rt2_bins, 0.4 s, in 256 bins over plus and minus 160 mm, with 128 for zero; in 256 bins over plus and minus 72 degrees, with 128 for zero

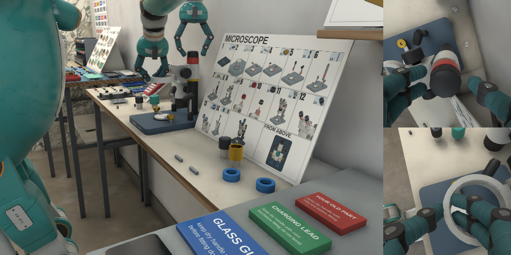R 392 -4 156, 13 51 -85, 97 -25 0, 4, tips 0 -9 145, 12 11 147, -12 12 146. L 539 -9 229, 0 0 -100, 92 -39 0, 47, tips 0 33 146, 12 -31 147, -12 -32 147. Base. Camera 34 -898 305, 46 83 -31, 87 -49 0

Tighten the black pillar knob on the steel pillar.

0 128 128 128 128 128 128 255 128 128 128 128 128 128 128 128 128 128 129 127 128 128 213 159 128 128 128 128 128 128 128 128 128 128 128 128
